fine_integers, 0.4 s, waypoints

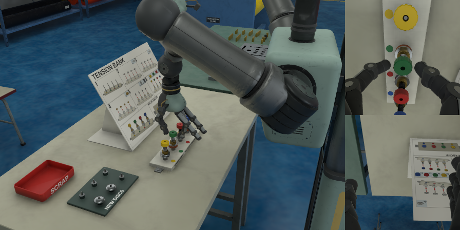R 528 -400 304, 0 0 -100, 0 100 0, 126, tips 0 -75 145, 23 74 147, 0 74 147, -23 74 147. L 418 14 86, -3 1 -100, 99 -14 -4, 33, tips 0 27 145, 23 -102 129, 0 -25 147, -23 -102 129. Base. Camera 89 1028 701, 27 -84 -46, -95 -30 -1
52799,-39981,30397,2,-31392,-29,12610,0,-7530,14509,2303,7363,14674,0,7363,14674,-2303,7363,14674,41823,1373,8597,-23507,-20357,279,3345,0,2656,14531,2303,-10239,12943,0,-2459,14676,-2303,-10237,12945,0,0,0

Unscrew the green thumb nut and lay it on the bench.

52791,-39982,30406,4,-31404,-11,12610,0,-7528,14510,2303,7360,14675,0,7360,14675,-2303,7361,14675,41813,1379,8548,-30046,-7711,34,3403,0,2658,14529,2303,-10228,12955,0,-2538,14670,-2303,-10225,12956,7,-6,-2
